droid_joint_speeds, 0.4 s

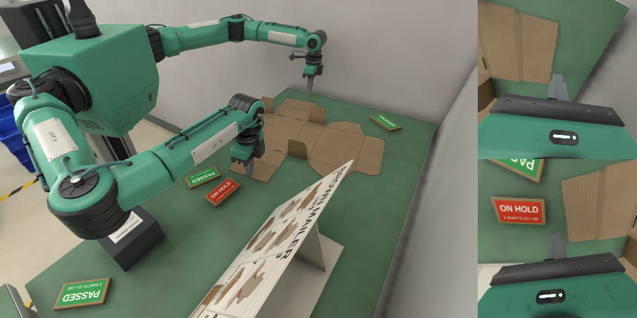R joints 84 35 -86 100 85 -91 78, 588 -135 837, 0 0 -100, 22 98 0, 0. L joints 90 48 -94 64 92 -86 4, 718 444 838, 0 0 -100, 22 98 0, 0. Torso joints 515. Base. Camera 741 -627 1339, -26 71 -66, 95 29 -7

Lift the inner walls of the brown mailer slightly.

[-0.03, 0.00, -0.01, 0.01, -0.02, 0.02, -0.03, 1.00, -0.03, 0.02, 0.00, 0.02, 0.00, 0.02, -0.04, 1.00, 0.000, 0.000, 0.000, 0.000]
